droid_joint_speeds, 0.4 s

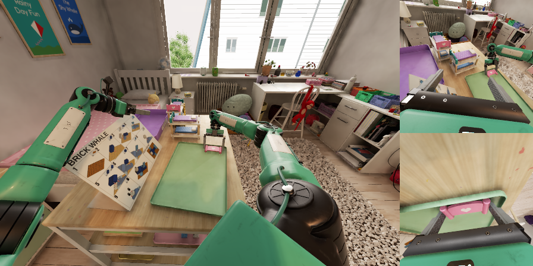R joints 60 64 -64 55 -75 108 45, 520 -593 21, -33 47 -82, -82 -58 0, 107. L joints 83 -16 -45 39 -94 63 -42, 733 -276 319, 10 -88 -47, -99 -12 1, 110. Torso joints 509. Base. Head -45 34. Camera 108 -55 581, 59 -59 -55, -71 -71 0

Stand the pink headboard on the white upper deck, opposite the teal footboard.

[0.01, 0.01, 0.00, 0.02, 0.00, 0.01, 0.01, 0.12, 0.00, 0.00, 0.00, 0.00, 0.00, 0.00, 0.00, 0.00, 0.000, 0.000, 0.000, 0.000, 0.00, 0.00]
